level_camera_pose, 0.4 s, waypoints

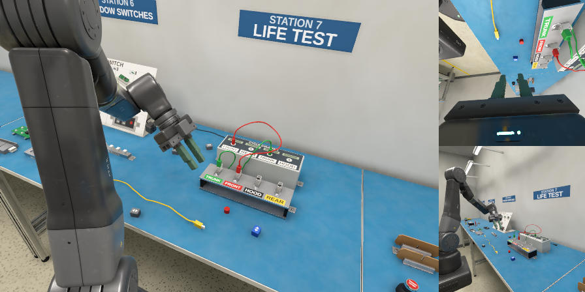R -44 447 560, 58 75 -32, 48 0 88, 26. Base. Camera 1498, 2 57 82, 100 -4 0
R489612390558575468548500588026 B500500500

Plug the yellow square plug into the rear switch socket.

R487649378557574465552500585026
